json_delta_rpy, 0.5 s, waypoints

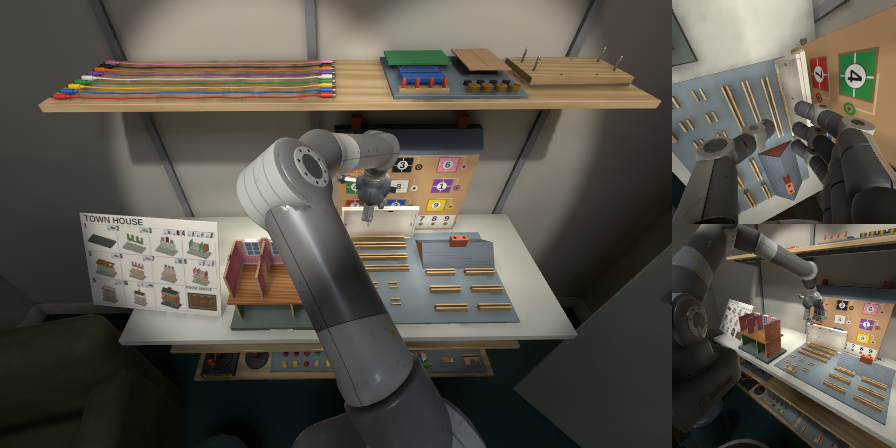R 704 -196 225, 29 -13 -95, 79 -52 31, 23, tips 0 -24 176, 30 22 178, 0 21 178, -30 22 178. Base. Camera 18 132 890, 68 -21 -70, -30 -96 0

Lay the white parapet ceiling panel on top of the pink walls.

{"arm": {"position": {"x": 57.6, "y": -49.4, "z": -39.3}, "rotation": {"roll": -4.5, "pitch": -1.9, "yaw": 15.8}, "thumb": {"thumb_x": 0.0, "thumb_y": 0.2, "thumb_z": -0.2}, "index": {"index_x": 0.0, "index_y": -0.2, "index_z": -0.2}, "middle": {"middle_x": 0.0, "middle_y": 0.4, "middle_z": -0.1}, "ring": {"ring_x": 0.0, "ring_y": 0.1, "ring_z": -0.1}}, "base": {"forward": -0.1, "left": 0.0, "turn_left": 0.0}}
